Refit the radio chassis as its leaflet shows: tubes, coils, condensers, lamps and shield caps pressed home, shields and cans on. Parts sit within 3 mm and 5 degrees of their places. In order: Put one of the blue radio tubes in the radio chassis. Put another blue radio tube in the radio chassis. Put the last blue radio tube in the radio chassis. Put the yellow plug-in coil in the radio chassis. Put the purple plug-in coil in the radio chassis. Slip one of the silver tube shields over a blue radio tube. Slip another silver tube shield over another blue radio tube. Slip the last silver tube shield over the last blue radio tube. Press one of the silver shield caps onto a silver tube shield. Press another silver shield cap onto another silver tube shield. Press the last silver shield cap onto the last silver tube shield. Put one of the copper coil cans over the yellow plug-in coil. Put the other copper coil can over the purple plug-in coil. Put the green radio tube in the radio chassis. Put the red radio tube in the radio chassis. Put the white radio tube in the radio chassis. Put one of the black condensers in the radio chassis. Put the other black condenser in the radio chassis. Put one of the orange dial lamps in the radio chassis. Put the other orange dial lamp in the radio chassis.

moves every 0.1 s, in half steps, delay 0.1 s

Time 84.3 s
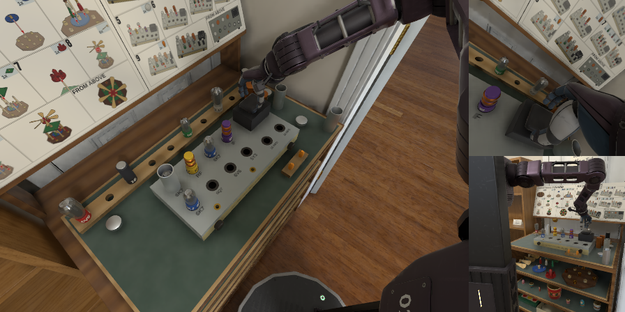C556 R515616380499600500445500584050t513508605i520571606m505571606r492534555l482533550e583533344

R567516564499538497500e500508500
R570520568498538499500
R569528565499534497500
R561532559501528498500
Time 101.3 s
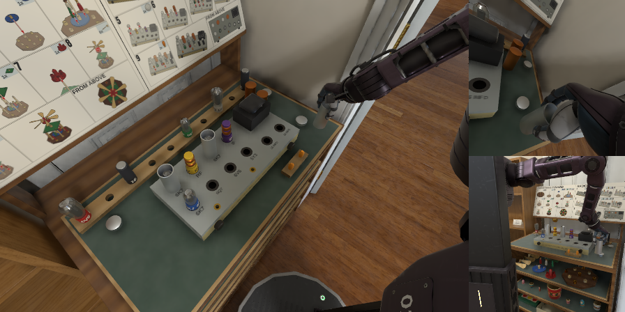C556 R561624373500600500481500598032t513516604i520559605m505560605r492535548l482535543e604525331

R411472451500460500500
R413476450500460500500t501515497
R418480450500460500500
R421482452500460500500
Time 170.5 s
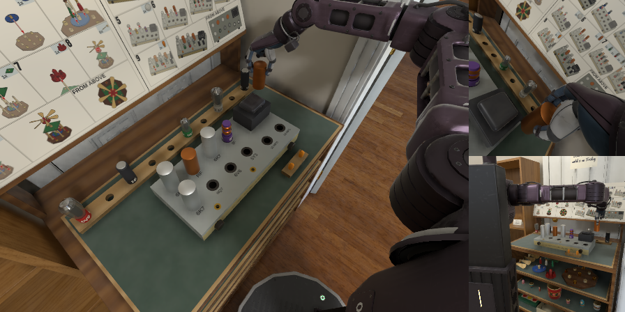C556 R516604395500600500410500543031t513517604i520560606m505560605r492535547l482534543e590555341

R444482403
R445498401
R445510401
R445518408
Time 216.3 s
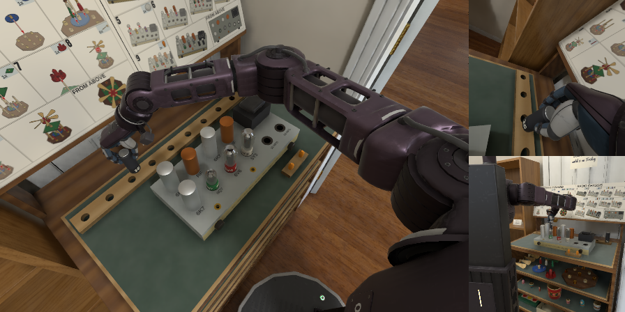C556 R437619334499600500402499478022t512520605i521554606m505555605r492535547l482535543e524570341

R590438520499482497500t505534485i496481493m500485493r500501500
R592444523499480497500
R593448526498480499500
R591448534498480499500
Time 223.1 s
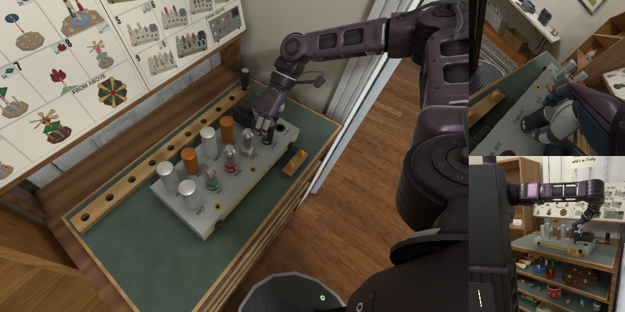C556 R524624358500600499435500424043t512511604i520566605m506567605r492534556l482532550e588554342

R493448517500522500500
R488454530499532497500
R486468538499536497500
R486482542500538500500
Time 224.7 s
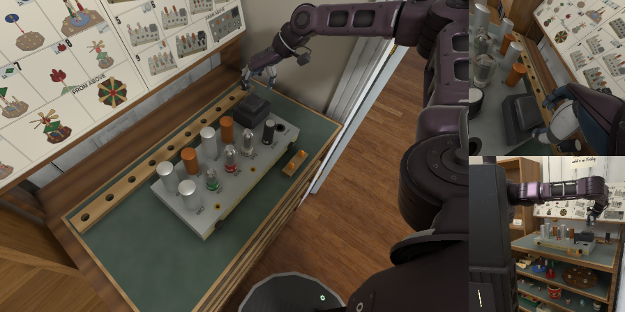C556 R517614387500600498401500512043t512511604i520566605m506567605r492534556l482532550e588551342

R490506526501540498500
R490506526501540498500
R490508526501540498500
R490506526500540500500
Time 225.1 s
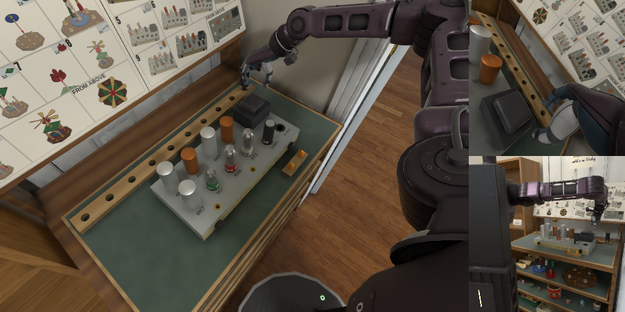C556 R516615395500600499408500538043t512511604i520566605m506567605r492534556l482532550e586550343

R489506524500540500500
R489506524500538500500
R488508526501538498500
R488508526499538497500
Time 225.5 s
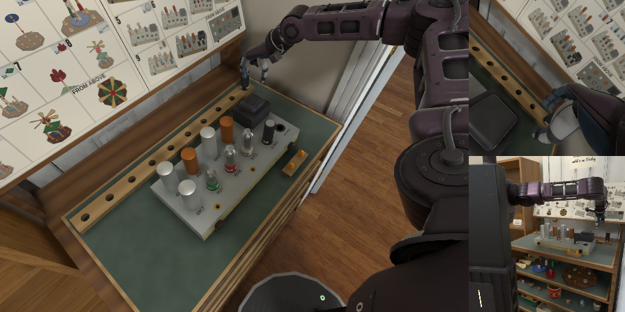C556 R514616402499600499422500562043t512511604i520566605m506567605r492534556l482532550e582552344

R488508526499540497500
R490508526500540500500
R488510530500540500500
R489510533501538498500
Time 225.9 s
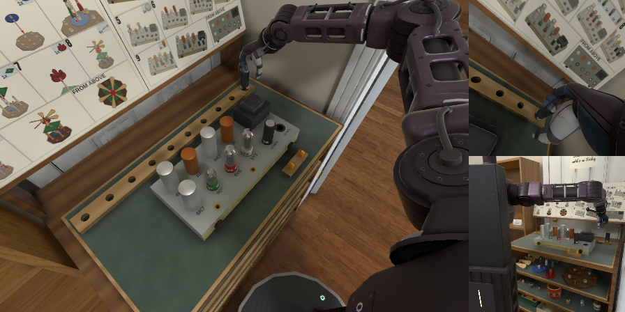C556 R513617410500600499442501581043t512511604i520566605m506567605r492534556l482532550e576556346

R489512533501538498500
R489514537501538498500
R487516541501538498500
R487518536501534498500
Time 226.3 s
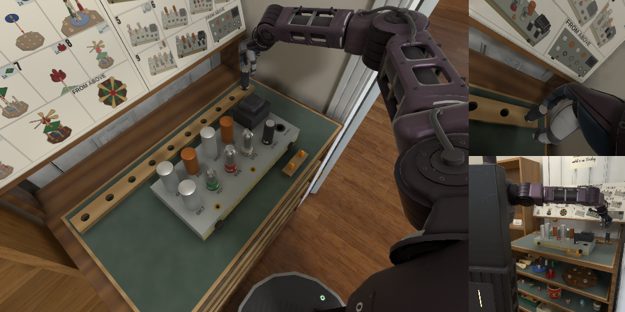C556 R511620419500600499466501594043t512511604i520566605m506567605r492534556l482532550e566563348

R487518525500526500500
R491514509500516500500
R496506495
R498500487
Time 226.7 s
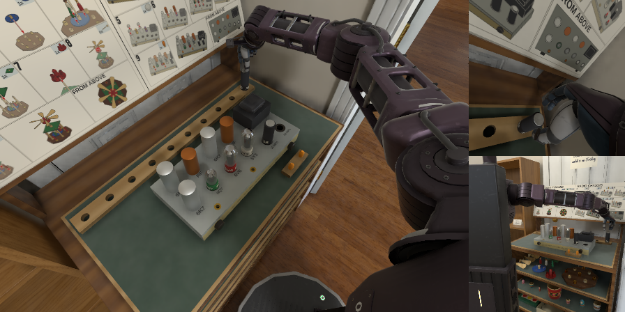C556 R509623426500600499483501598043t512511604i520566605m506567605r492534556l482532550e557567348

hold
hold
R494522481
R494548481
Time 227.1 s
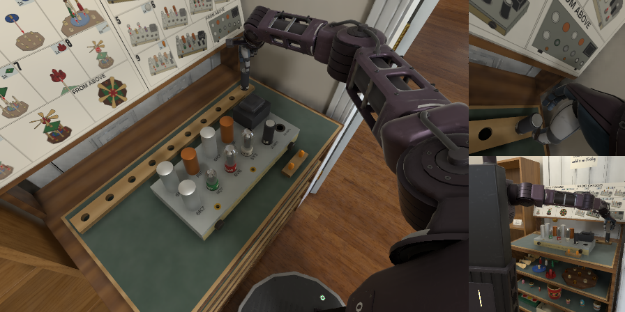C556 R509623427500600499483501599043t512511604i520566605m506567605r492534556l482532550e556568348

R497554480
R497542480
R500520479500500500500
hold
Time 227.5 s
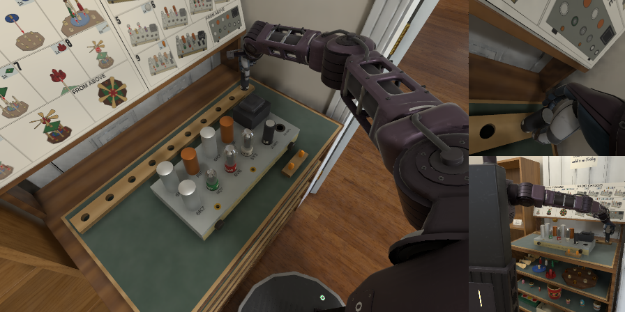C556 R509634427500600499483501598043t512511604i520566605m506567605r492534556l482532550e553572348

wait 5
R495494477
hold
R495494477
hold
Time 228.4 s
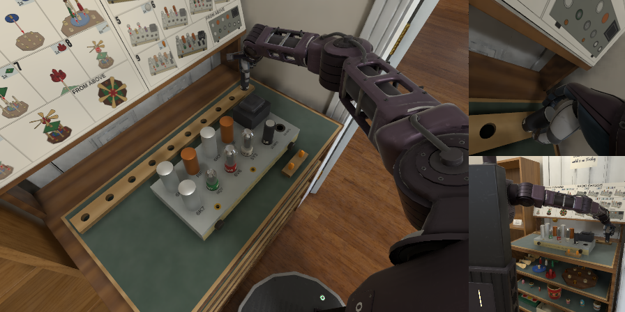C556 R510634427500600499484501599043t512511604i520566605m506567605r492534556l482532550e553572348

hold
Rt500505500i500495500m500495500
hold
R496496477t500505500i500495500m500495500
Rt500504500i500495500m500495500
Rt500504500i500495500m500495500
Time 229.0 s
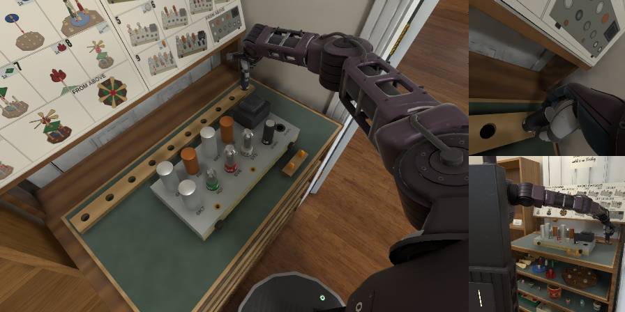C556 R510634427500600499484501599032t512516604i520561605m506561605r492534556l482532550e553572348

R495496477t500504500i500495500m500495500
Rt500505500i500495500m500495500
Rt500499500i500495500m500499500
Rt501508498i499497499m499497498
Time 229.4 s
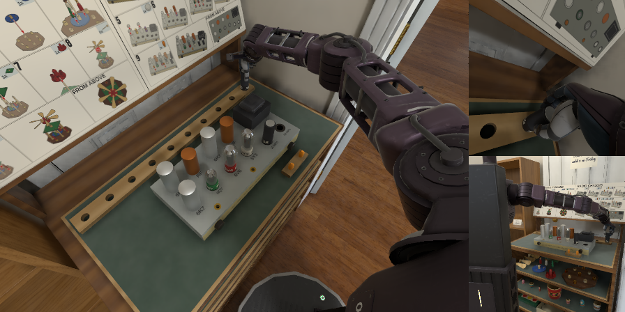C556 R510634427500600499484501599025t512518605i520556606m506556606r492534556l482532550e553572348

Rt502521494i498492497m499491496r500500498l500501499
Rt503531488i498487495m499487494l501500498
Rt503529489r500500497l501500498
Rt503529489i498485494m500486494l501500498
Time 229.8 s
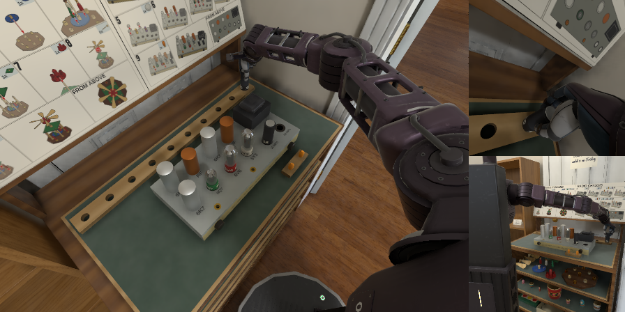C556 R509634427500600499484501599022t512521604i520555605m505556605r492534554l483533548e553572348

R496496477m500485494r500500498l500500498
Rt504529489i497484495r500500498l500500498
Rt504530488i497485495r500500498l500500498
Rt504531488r500500498
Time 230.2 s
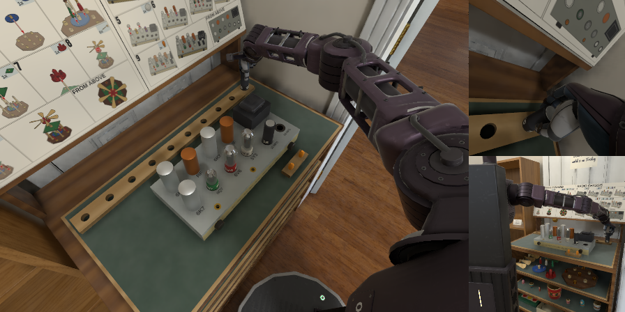C556 R510634427500600499484501599022t512521604i520555605m506556605r492534551l483533546e553572348

R496482475t504532487i497484494m499485493r500500498l500501498
R497466473m499484493r500500498e488492500
R504450459500500500500t505532486i498483494
R510444440500502500500
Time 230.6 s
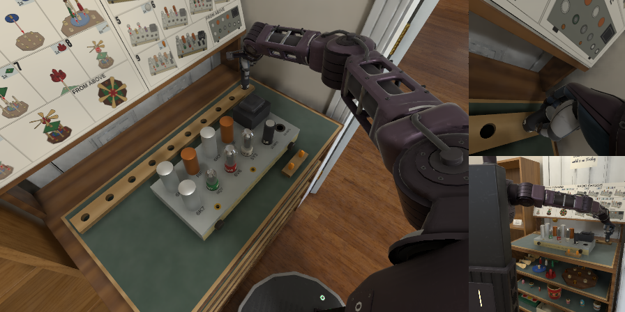C556 R510631427500600499484501599022t512521604i519555605m505555605r492534549l482534544e558567348

R526448419500504500500r499501499l500501499
R540456406497506501500
R556466406497508501500
R564474405496510498500
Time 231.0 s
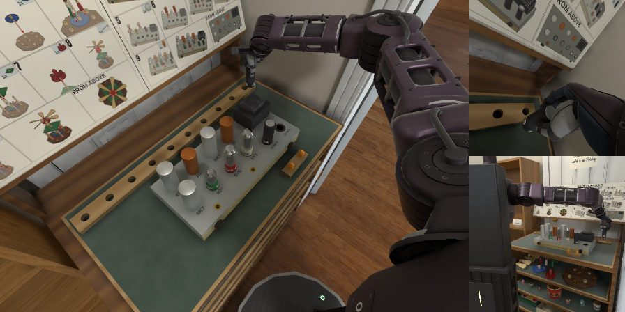C556 R516620412499600501488499599021t512521604i521555605m505556605r491535548l482535543e576556346

R566482404496510498500r500501499
R564488405496510498500e564462471
R558490399496510498500
R543490396496510498500
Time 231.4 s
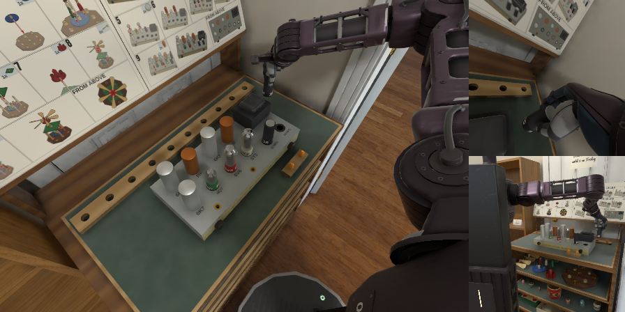C556 R530616394499600501495499600021t512521604i521555605m505556605r491535547l482535543e591547340

R525496397496508498500
R507506404496506498500
R498514426496504498500
R496514445
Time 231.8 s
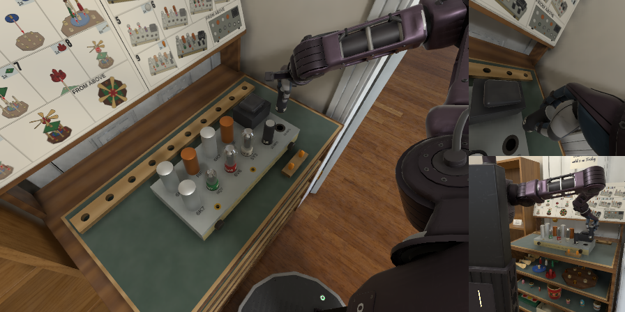C556 R535615375499600501500499600021t512521604i521555605m505556605r491535547l482535543e596543336

R495510468
hold
hold
hold
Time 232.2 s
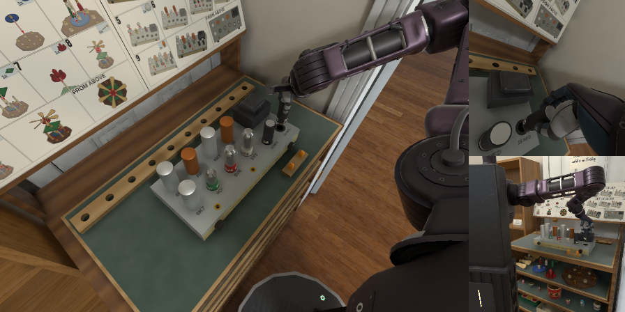C556 R535616370500600500500500600021t512521604i521555605m505556605r491535547l482535543e595543337

hold
R496502495
R496504495
R496506495i496482493r500501500
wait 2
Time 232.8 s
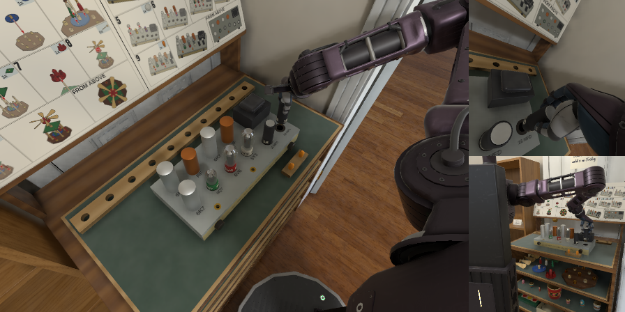C556 R535617370500600500500500600022t512521604i519555605m505556605r492536547l482535543e595543337

hold
R496512495
R496522495
R497528496
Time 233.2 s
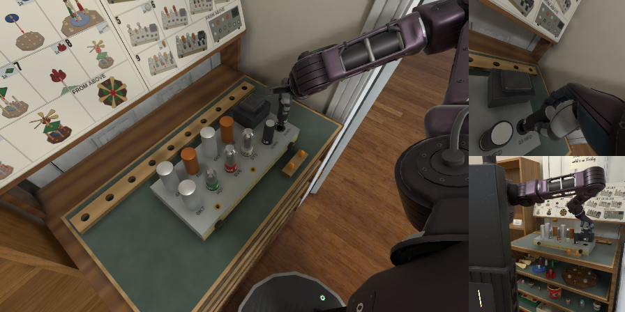C556 R535619370500600500500500600022t513521604i519555605m505556605r492536547l482535543e594544337

R497526496
R497522494
R497518494
R497518494t503532487
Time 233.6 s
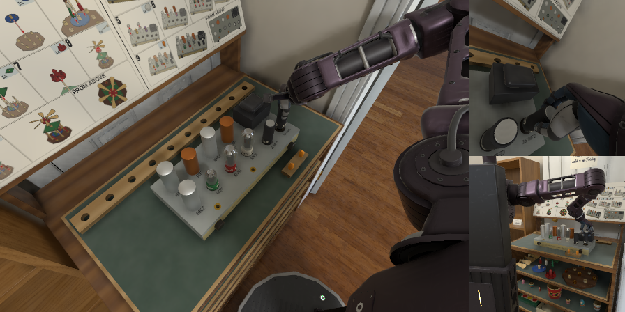C556 R535623370500600500500500600022t513521604i519555605m505556605r492536547l482535543e593545339

R498520495
R497520496
R496522495
R497524494
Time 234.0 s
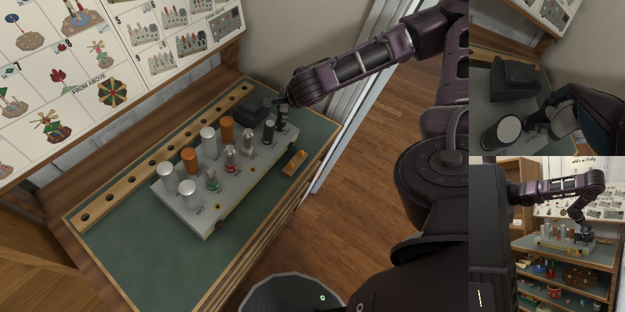C556 R535625370500600501500499600022t512521604i519555605m505555605r492536547l482535543e592546339

R497526496
R496526495t504532486i499483494
hold
R496526495
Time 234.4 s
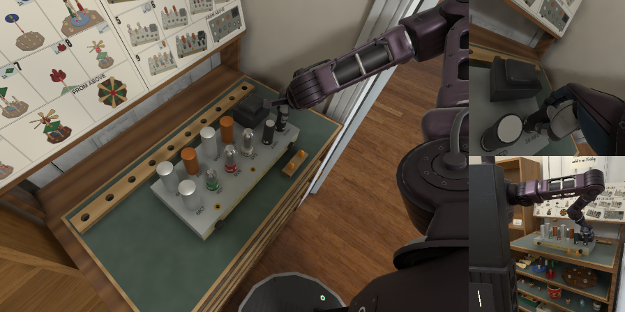C556 R535626370500600501500499600021t512521604i520554605m505555604r492536547l482535543e591546339

R496524495
R496508495
R496494495
R496494495
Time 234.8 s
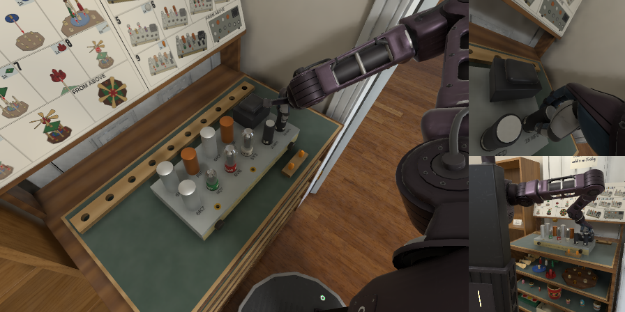C556 R535625371500600500501500600021t512521604i521554605m505555605r492536547l482535543e592546339

R495496493500500500500
R495496493
hold
hold
Rt502518495i498492497m500492497
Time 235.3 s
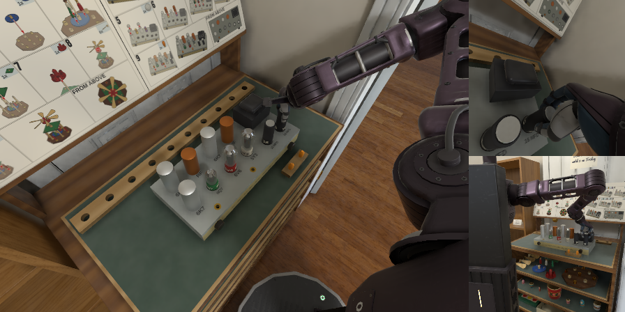C556 R535625371500600500501500600022t512520604i521554605m505555605r492536547l482535543e592546339

Rt501500500i500499500m500499500
Rt500498500i500502500m500502500
R497500494t500496500i500504500m500504500
R497502494t500492500i500510500m500509500r500500501l500500501
Rt500494500m500509499r500500503l500499504
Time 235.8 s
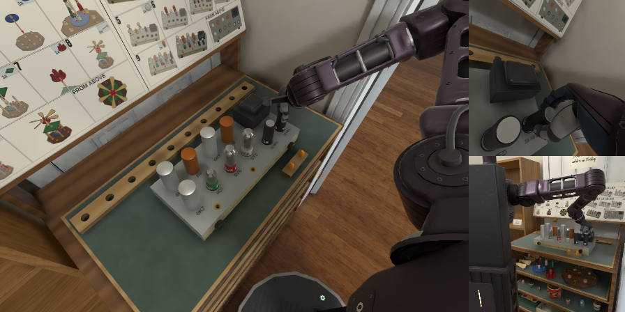C556 R535624370500600500500500600032t512515604i521560605m505561606r492536547l482535543e592546339

Rt500497500i499505500m500505500r500499504
Rm500501500r500498506l500499502
Rt501501500l501498503
Rr500499503
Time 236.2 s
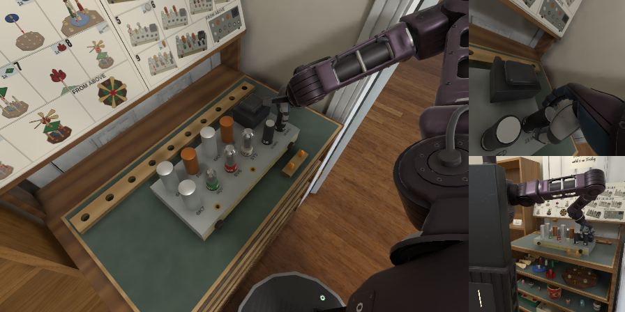C556 R535625370500600500500500600040t512513604i520565605m505566605r492534554l482533547e592546339

hold
R496498495r500500501l500500501
hold
Rl500501501
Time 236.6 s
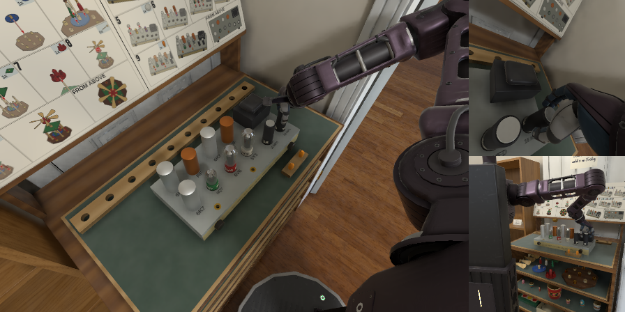C556 R534624370500600500500500600040t513513604i520565605m505566605r492534555l482532549e592545339

R498502495
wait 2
R496502495
R496492495e503496499
R496478495e503482499
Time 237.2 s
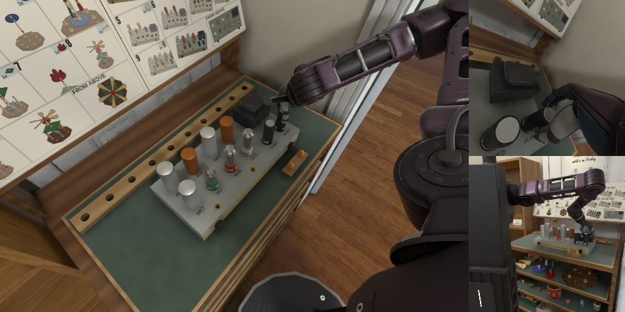C556 R535623370500600500500500600040t513513604i520565605m505566605r492534555l482533550e593545339

R497462494e505466498
R497452494e503456499
R497450494e503452499
R496454495e500452500
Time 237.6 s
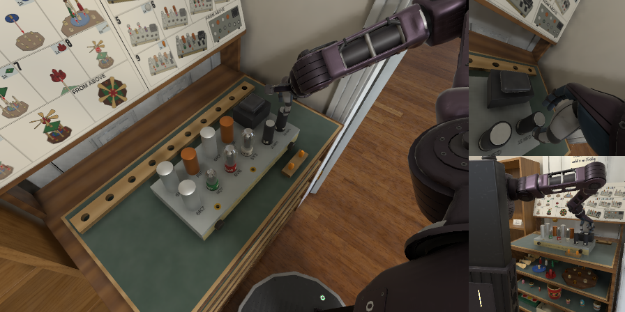C556 R535614370500600500500500600040t513513604i520565605m505566605r492534555l482533550e593537338

R496458495e500456500
R497462496e500458500
R498468495e499460502
R497478494e495468504
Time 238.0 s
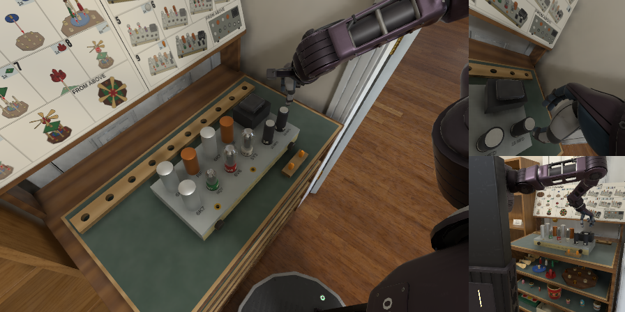C556 R535605371500600500501500600040t513513604i520565605m505566605r492534555l482533550e593528338

hold
R496502495
hold
hold
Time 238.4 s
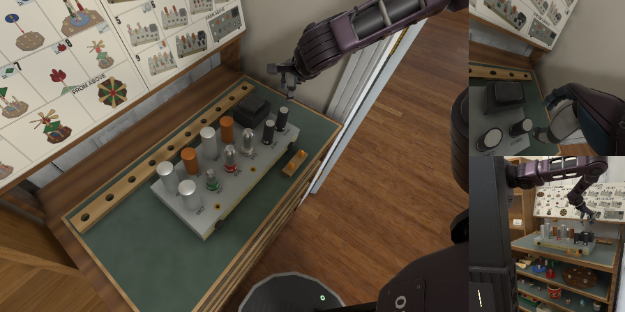C556 R535604371500600500500500600040t513513604i520565605m505566605r492534555l482533550e593526339

hold
R506514481500494500500
R516526467502488501500
R526540453504478500500
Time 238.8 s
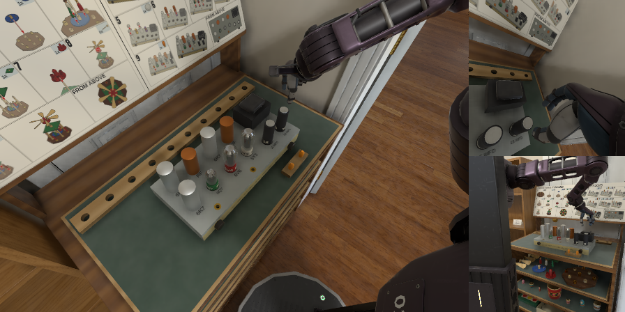C556 R536606368499600501496499600040t513513604i520565605m505566605r492534555l482533550e594525338

R530548446504470500500
R529556443504464500500
R522560448506462501500
R520564456506462501500
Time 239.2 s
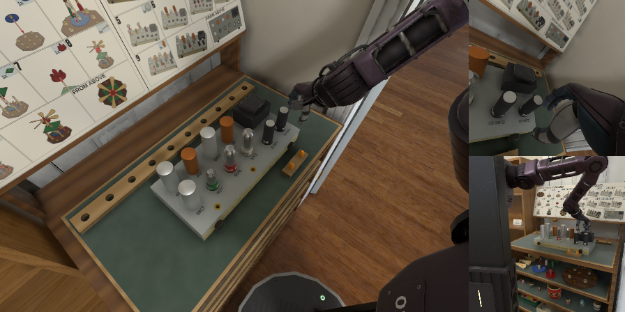C556 R542616358498600505473494596040t513513604i520565605m505566605r492534555l482533550e595525337

R520568463506462501500
R522572469504464500500
R522572469504468502500
R519560474504476502500
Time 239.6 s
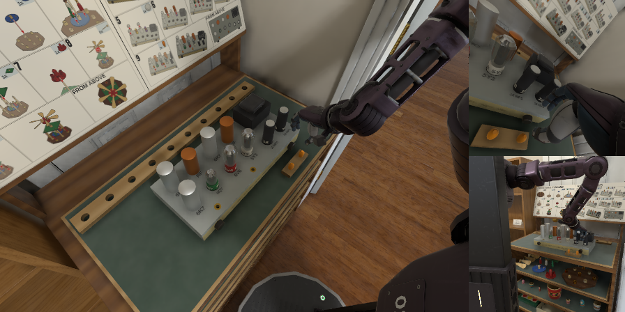C556 R547630352495600508450491586040t513513604i520565605m505566605r492534555l482533550e592531340

R513544480502482501500
R504524489
hold
hold
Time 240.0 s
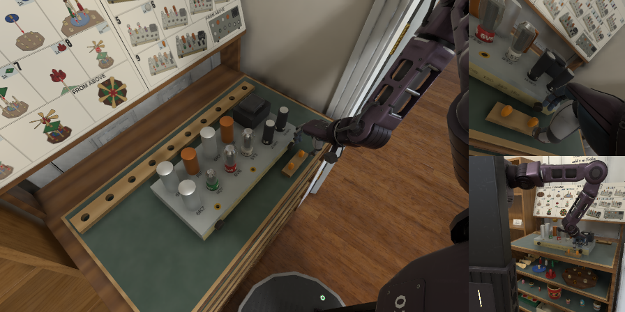C556 R550636350494600508444490582040t513513604i520565605m505566605r492534555l482533550e589535342

hold
hold
hold
R495500497
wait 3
R493518496
R492534498
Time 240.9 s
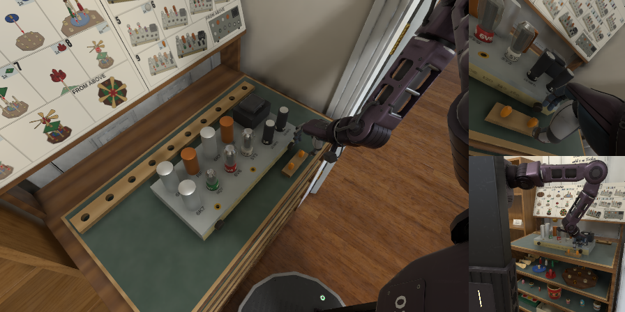C556 R550636350494600508444490582040t513513604i520565605m505566605r492534555l482533550e588535342

R492536498
R495530497
R497518494
hold
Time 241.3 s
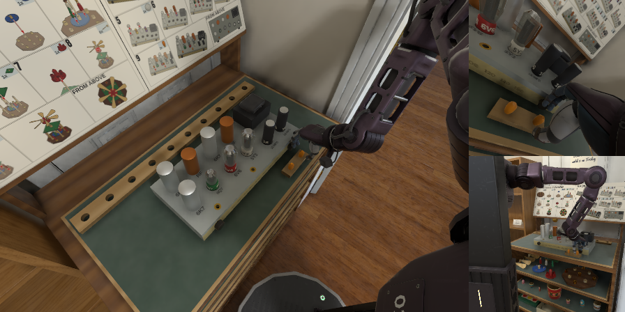C556 R549643351494600508444490582039t513513604i520564605m505566605r492534555l482533550e583540344

hold
hold
Rt500505500i500495500m500495500
hold
Ri500495500m500495500
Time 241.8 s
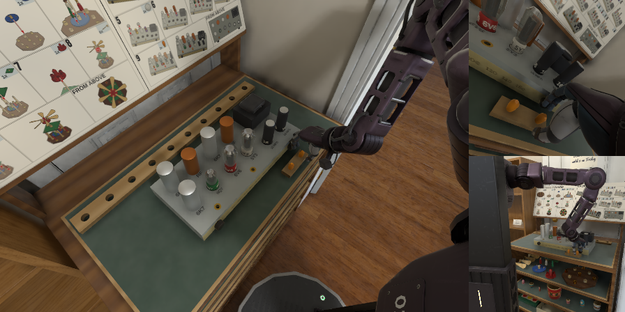C556 R549643350494600508444490582035t513516604i520562605m505563605r492534555l482533550e583540344

R496502495t500504500i500495500m500495500
Ri500495500m500495500
Rt500504500i500495500m500495500
Rt500504500i500494500m500495500
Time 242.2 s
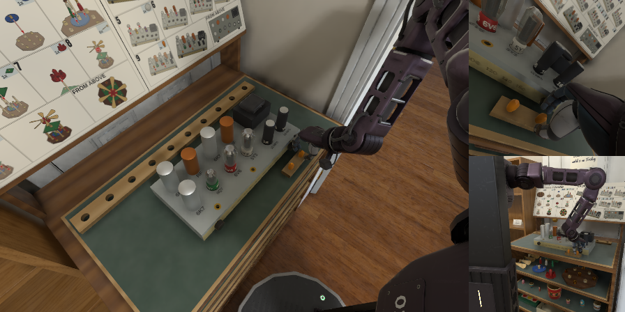C556 R549643350494600508444490582024t513520604i520556605m505557605r492534555l482533550e583540344

Rt500504500i500494500m500495500
Rt499504500i500494500m500495500
Rt499504500i500494500m500495500
Rt500504500i500494500m500495500
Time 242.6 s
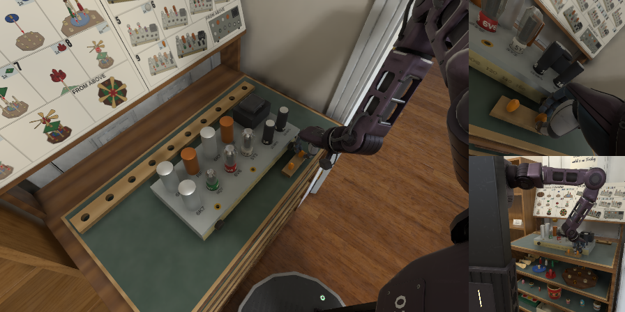C556 R549643350494600508444490582013t513525604i520549606m505550605r492534555l482533550e583540344

Rt500502500i500495500m500495500
Ri500497499m500499499
Rt501508498i499495498m500497498r500500499
Rt502514496i498494497m500495497r500500497l500500498
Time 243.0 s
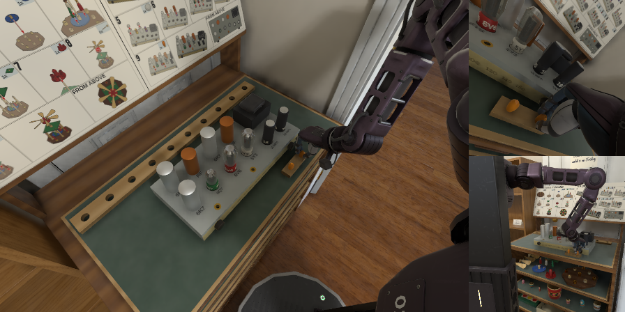C556 R549643350494600508444490582009t512525605i521546606m505548605r492534555l482533550e583540344

Rt502517495i498492497m500494497
Rt502516495l501500498
Ri498491497m499493497r500500498l501501498
R495502497m499492497r500500498
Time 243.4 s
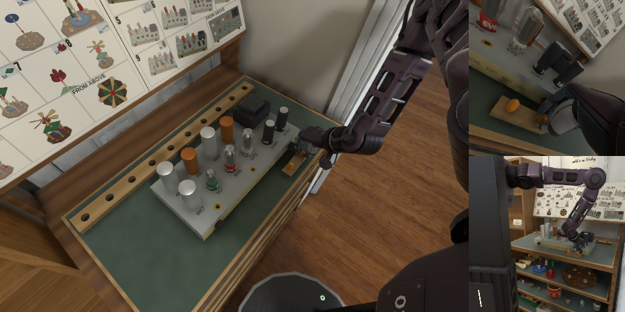C556 R549643350494600508444490582007t513527604i521545606m505547605r492534553l482533548e583540344

Rr500500498l500500498
R496504495
Rr500500498l500500498
hold
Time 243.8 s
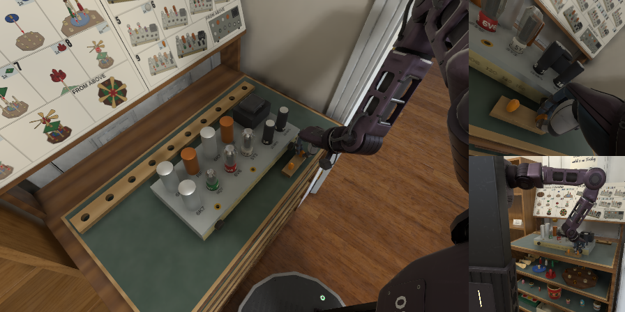C556 R549643350494599508444490582006t513527604i521545606m505547605r492534550l482533545e582541344

Re493502505
R496502495r500501498l500501499
R496488495
R491470495502496501500
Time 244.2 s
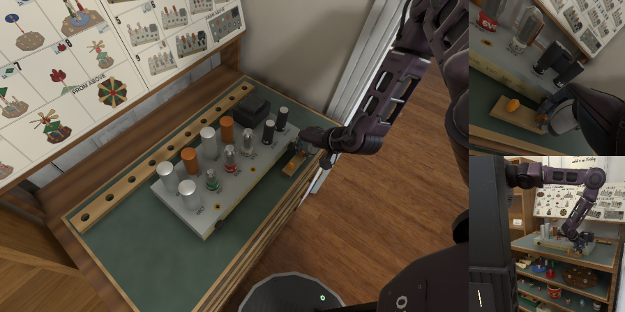C556 R549643350494600508444490582006t513527604i521545606m505547606r492535548l482534544e582540344

R474456486502486501500
R453452474502474501500
R441460463500466500500r499501499l500501499
R439470457499462502500
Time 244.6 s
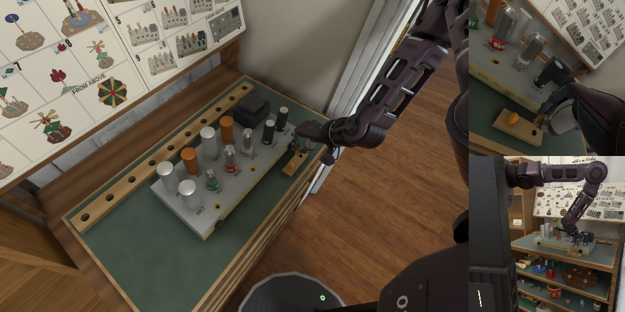C556 R542633347493599508432490572006t513527604i521545606m505547606r492535547l482535543e587534342

R440480456499460502500e493488501
R446486457499460502500
R447488455499460502500
R448488458501462503500
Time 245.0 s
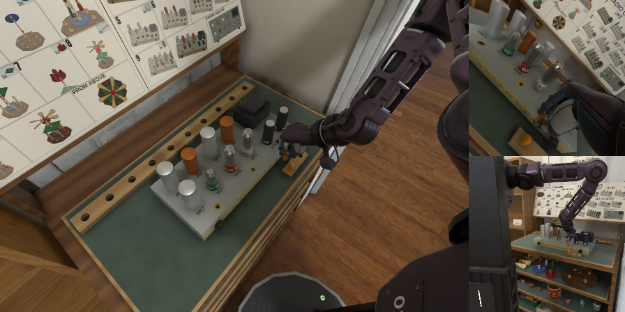C556 R532630339492600505414490551006t513527604i521545606m505547606r491536547l482535543e586533343

R448490458501462503500
R448490458501462503500
R450490459499462502500
R451490460499462502500
